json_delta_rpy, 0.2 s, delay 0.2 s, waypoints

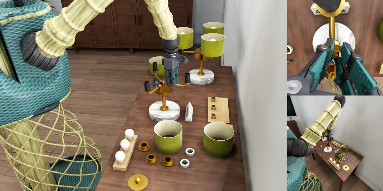R 661 -300 222, -1 0 -100, -84 -54 0, 16. Base. Camera 0 -1370 937, 35 77 -53, 89 -46 -7

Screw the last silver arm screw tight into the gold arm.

{"arm": {"position": {"x": 8.3, "y": 12.8, "z": -1.4}, "rotation": {"roll": 0.1, "pitch": 0.1, "yaw": 51.1}}, "base": {"forward": 0.3, "left": 0.0, "turn_left": 0.0}}
